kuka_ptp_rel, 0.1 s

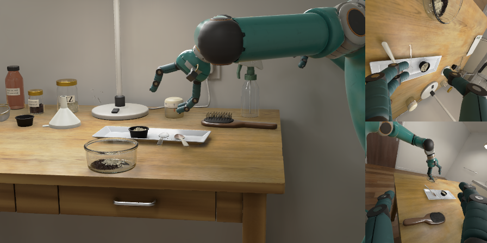R joints 58 25 -7 102 107 -82 15, 445 18 223, -25 96 -14, 86 28 42, 126, tips 0 -75 146, 12 74 147, -12 74 147. L joints 0 90 24 137 50 -81 -81, 440 439 144, 56 31 -77, 47 64 60, 69, tips 0 44 146, 12 -43 147, -12 -43 147. Torso joints 393. Camera -821 1346 464, 77 -59 -24, -60 -80 -1

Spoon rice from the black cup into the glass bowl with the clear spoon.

L: PTP_REL {A1 -0.47, A2 -0.50, A3 -0.04, A4 1.56, A5 -2.93, A6 -0.72, A7 1.37}
L: GRIP(70.1)
